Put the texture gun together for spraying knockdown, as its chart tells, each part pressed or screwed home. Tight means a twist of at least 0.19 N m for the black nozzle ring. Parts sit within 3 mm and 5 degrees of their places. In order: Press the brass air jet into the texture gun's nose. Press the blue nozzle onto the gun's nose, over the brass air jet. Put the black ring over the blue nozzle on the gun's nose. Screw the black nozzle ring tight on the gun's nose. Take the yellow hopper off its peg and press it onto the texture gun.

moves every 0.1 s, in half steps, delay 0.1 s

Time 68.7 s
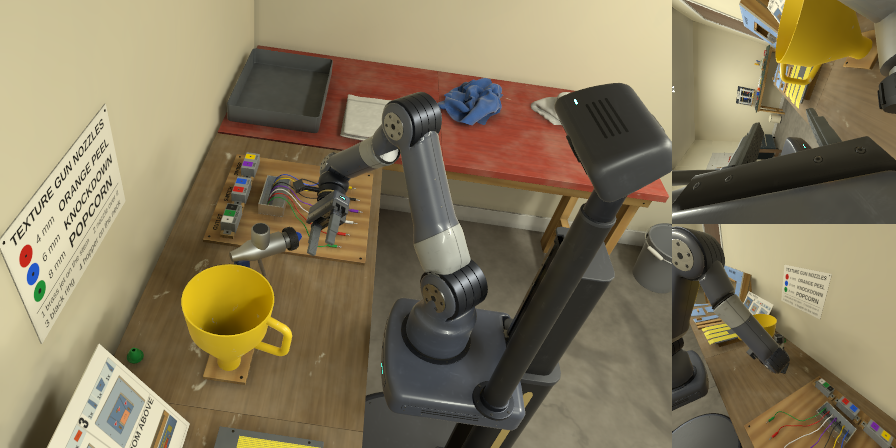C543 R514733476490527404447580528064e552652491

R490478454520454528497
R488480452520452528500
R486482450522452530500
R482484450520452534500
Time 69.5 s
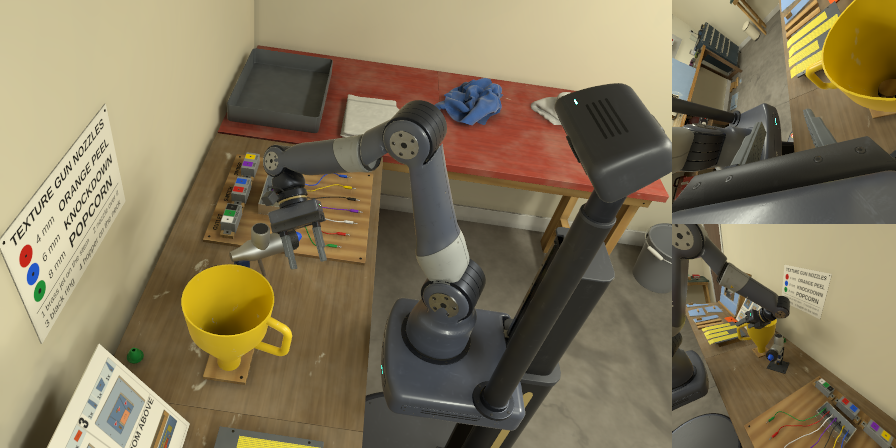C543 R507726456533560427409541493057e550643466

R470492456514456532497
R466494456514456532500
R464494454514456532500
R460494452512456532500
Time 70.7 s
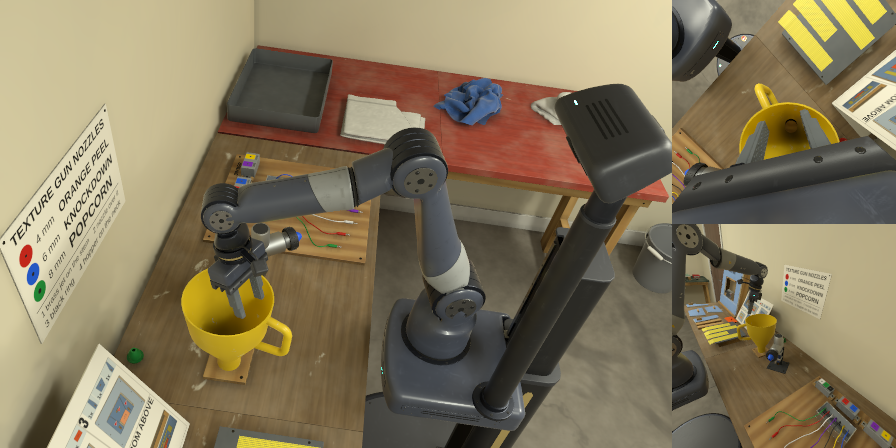C543 R478725425519598490450501413048e547643443

R454518464518458522497
R462518470518464518500
R470516478516470514500
R478512486510480508500
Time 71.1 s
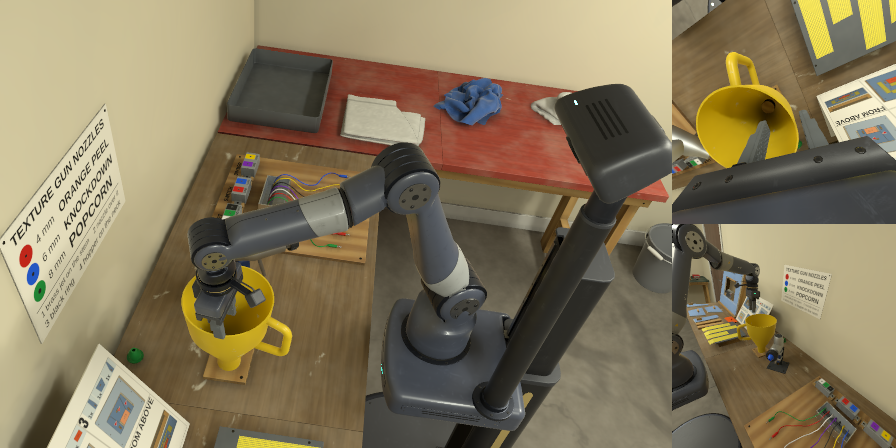C543 R468729417504600508479509403045e543646435

R488506492506488506500
R496504498
hold
R502498502500500500500
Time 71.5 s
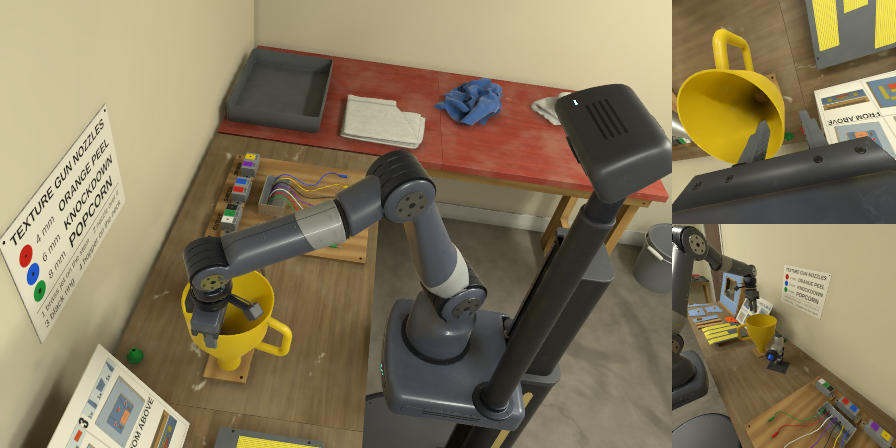C543 R464731414498599514489514402045e541647433

hold
R502500504
R502514508
R504528510498500500500
R504542512
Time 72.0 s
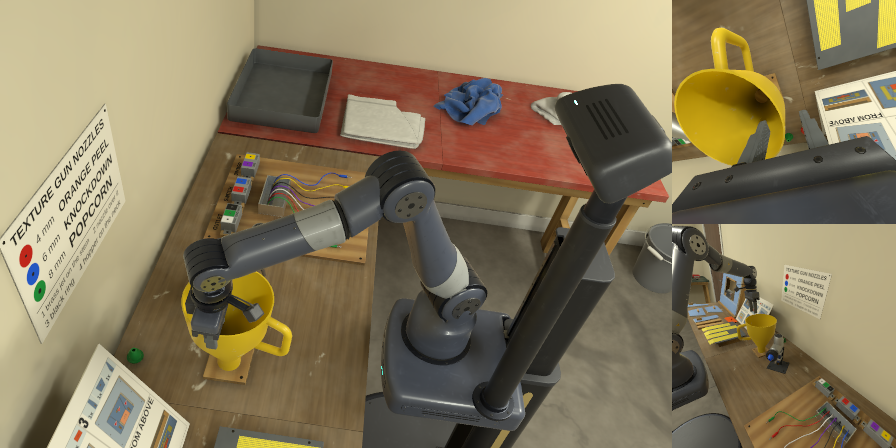C543 R464735415498599514489514401045e540648433

R504552514498498498500
R502552512
R500544510
R502530506
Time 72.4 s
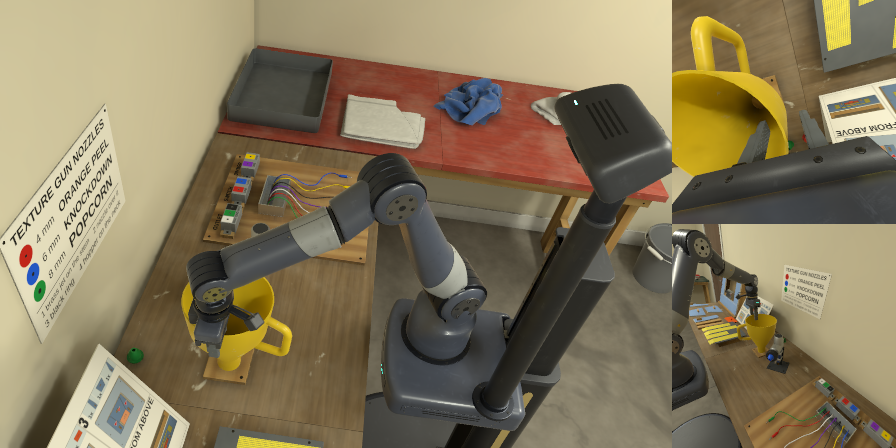C543 R465744417499599513490513401045e538649433

R502518504
R502508504
hold
R502498502
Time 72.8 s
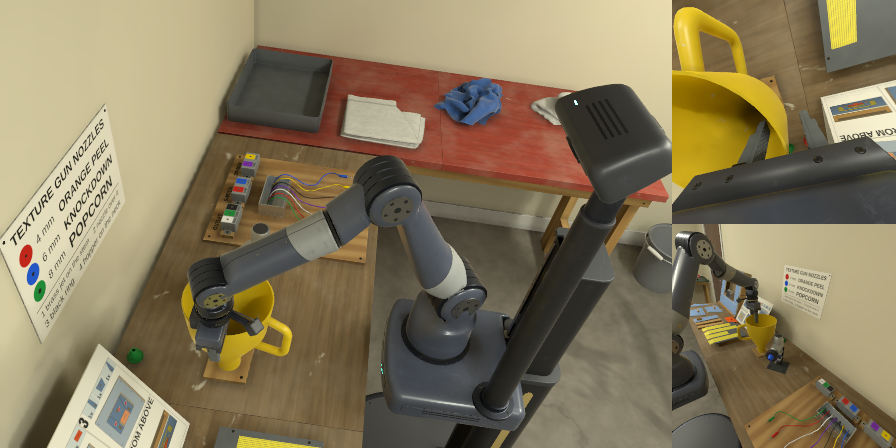C543 R465748418499599513490513401045e536650433

R502498500500500502460
R502498500500500500460
R502500502500500500460
R502500502500500500465
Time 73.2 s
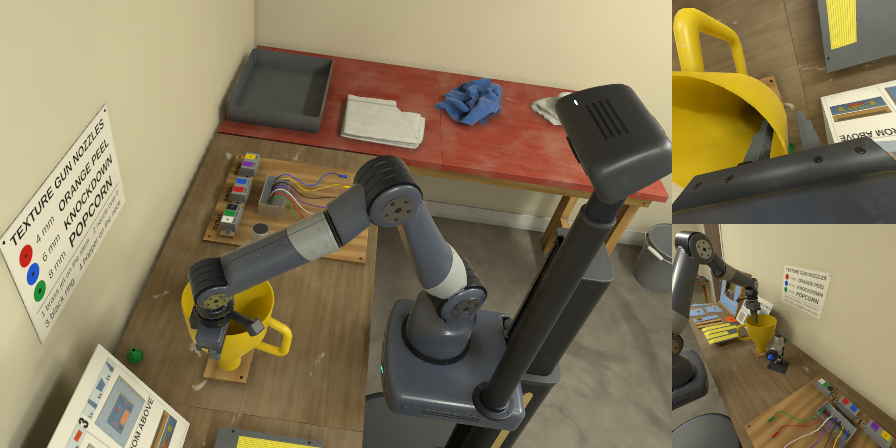C543 R465748418499599513490513401031e536650433

R502498502
hold
hold
hold
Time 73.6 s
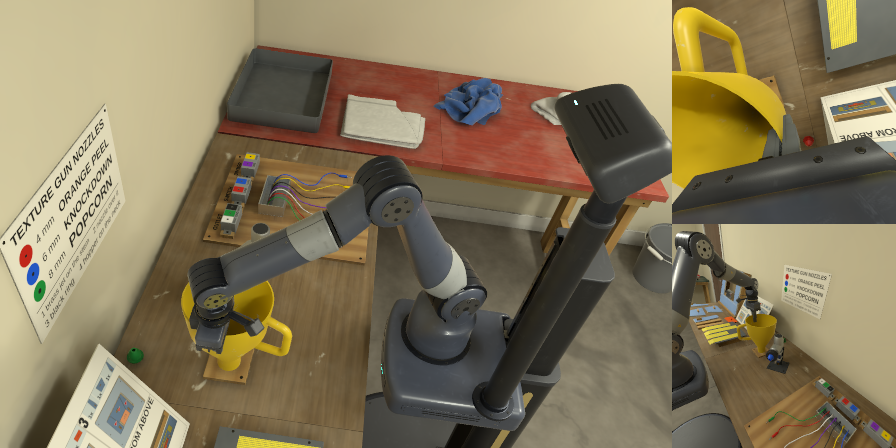C543 R465748418499599513490513401001e536650433

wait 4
R502498504
R504498506
hold
hold
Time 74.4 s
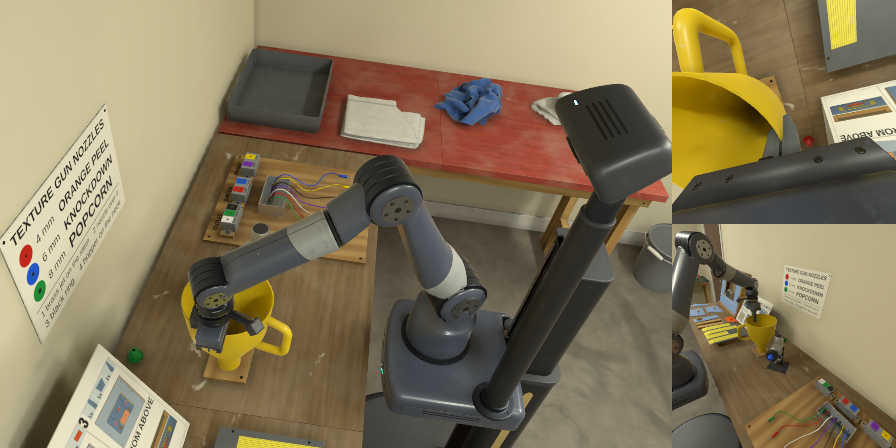C543 R465748418499599513490513401001e536650433

hold
R500496504
R498492504500500498500
R498480504
R498468504500500498500
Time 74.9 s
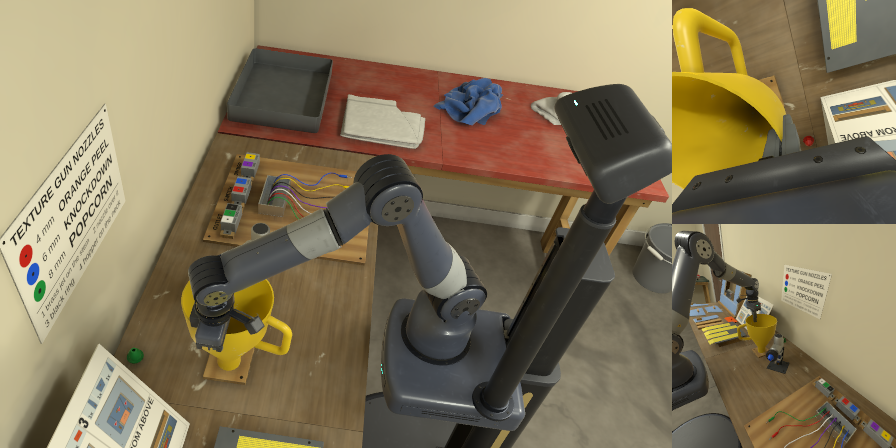C543 R464748418500599512490512401001e536650433

R498456504
R500444504500498498500
R502428510500492500500
R506418518502484502500
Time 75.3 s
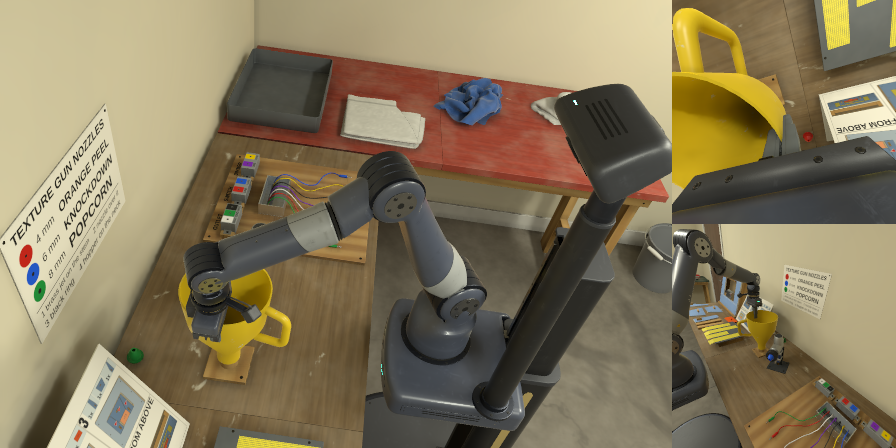C543 R464737419501599511492511401001e540648435

R512406534502476504500
R518398546502468506500
R522398558502466506500
R526400566504466504500
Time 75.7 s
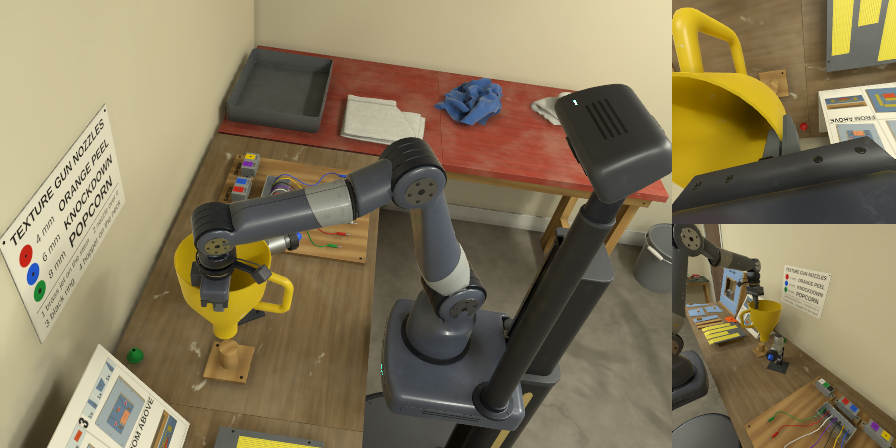C543 R466720425497599510508511401001e548643439

R530406570506468504500
R530412570506470504500
R532420572504470506500
R534424574504470508500
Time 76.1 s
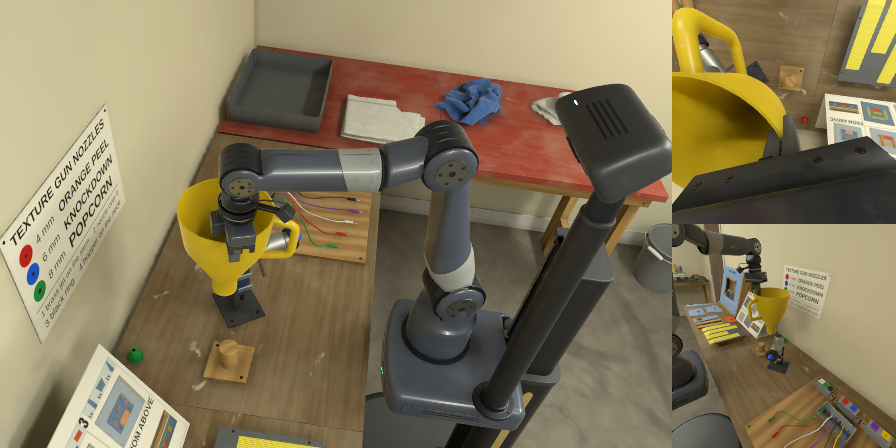C543 R472700439491599511531513406001e560638445

R538428576506470508500
R542434580508470506500
R548444584508470500500
R552456584508474496500
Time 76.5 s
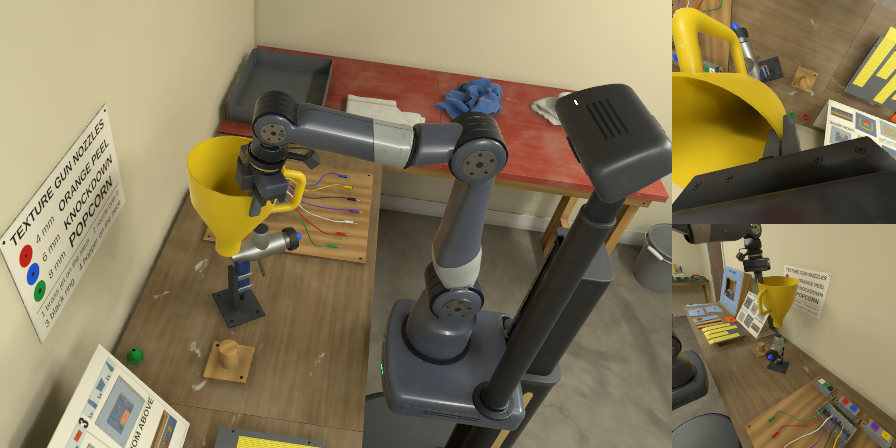C543 R480685455483598510551518416001e573635448

R552476576504478492500
R550494564502482488500
R538510546502488486500
R526518530502494488500
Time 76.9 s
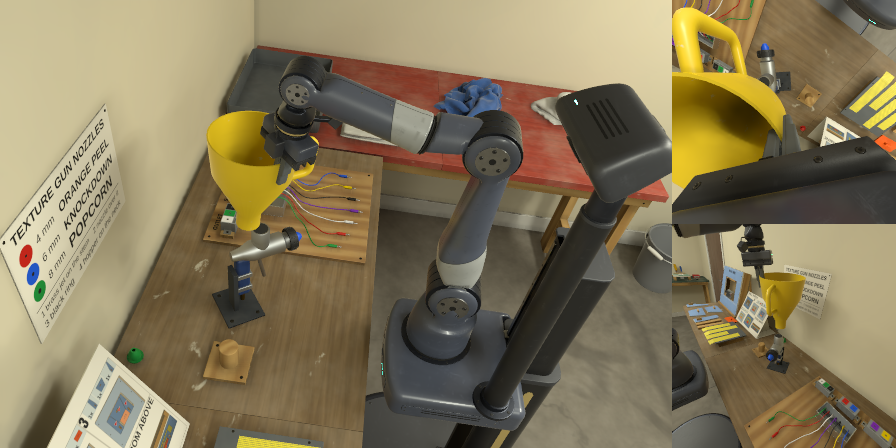C543 R491680471487599509566515427001e580635449

R514518516500498494500
R506514506
R502506502504500500500
hold
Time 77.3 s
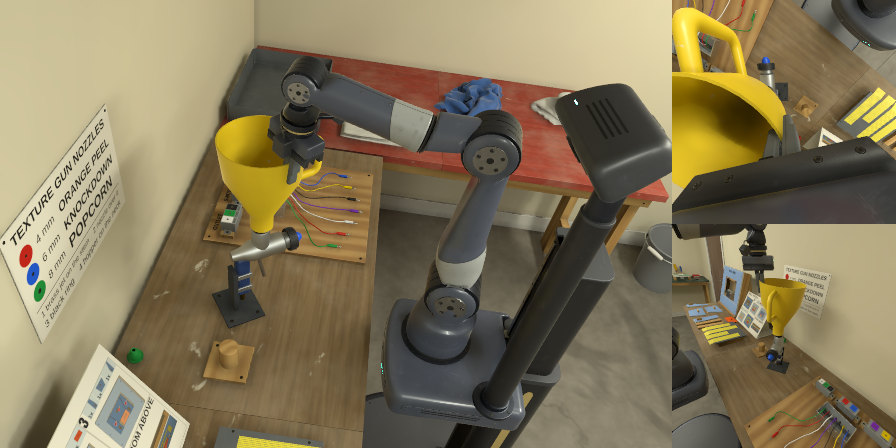C543 R494684475492599507569511429001e580635450

hold
hold
R500500502502500502500
R500504502502500504500
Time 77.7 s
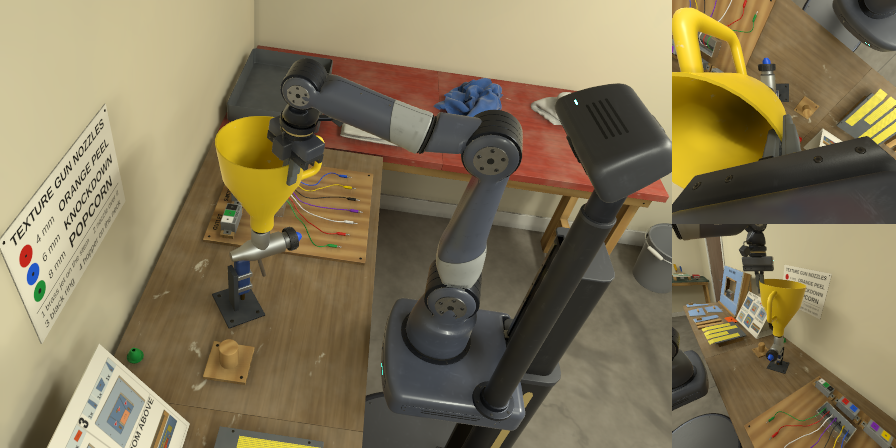C543 R494684475493599509569511429001e580635450

R502506502
R502506502
R500506502
R500506502
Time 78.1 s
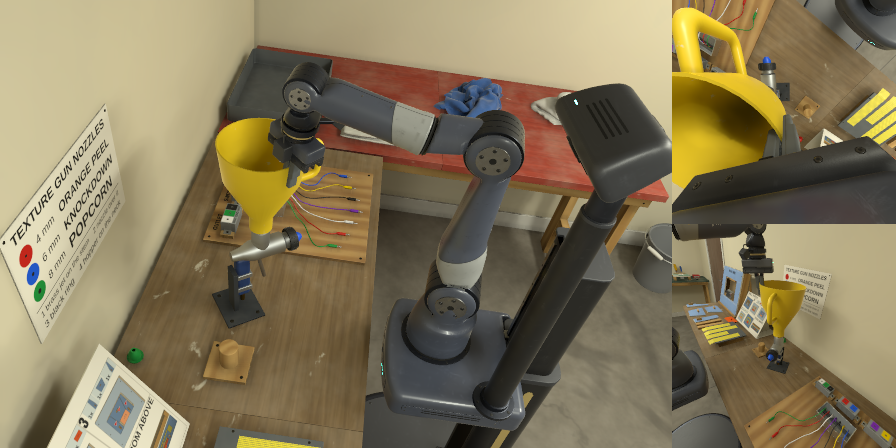C543 R494686475491599509569512429001e581635449

R502508502
R502508502
R500508502
R500506502
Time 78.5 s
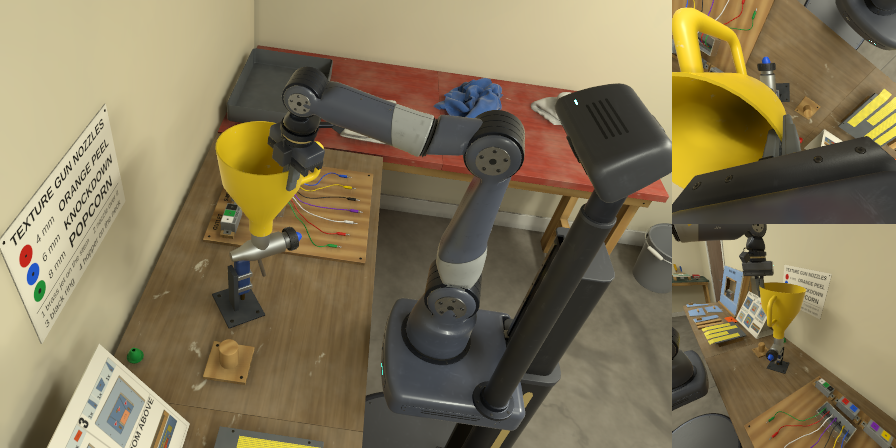C543 R494688476491599509569512429001e581635449

R502508500
R502508500
R500508502
R500506502
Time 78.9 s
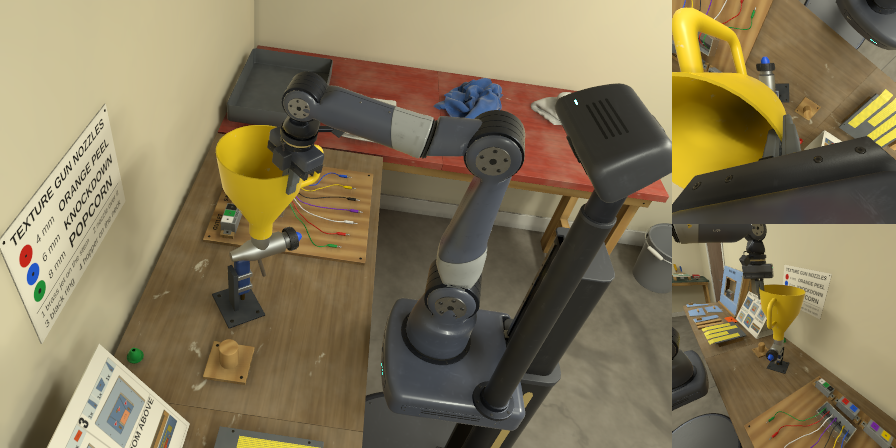C543 R494690476491599509569512429001e581635449

R502508502
R502508502
R502508502
R500506500
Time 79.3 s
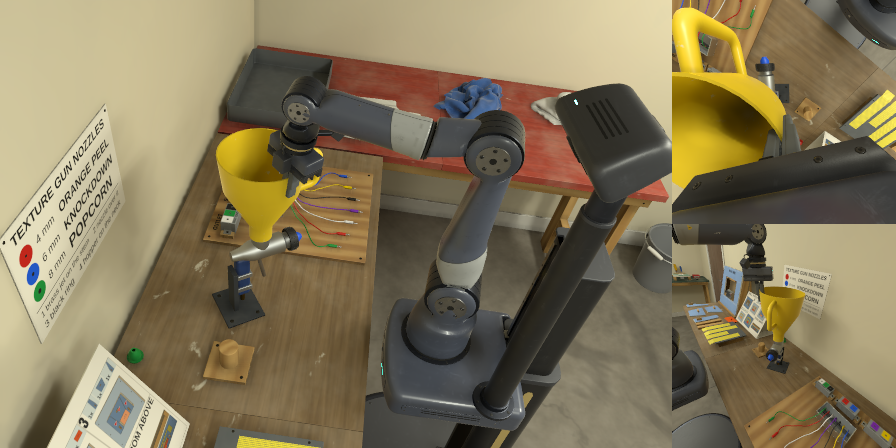C543 R494693476491599509569512429001e581635449

R500506500
R500508502
R502506502
hold
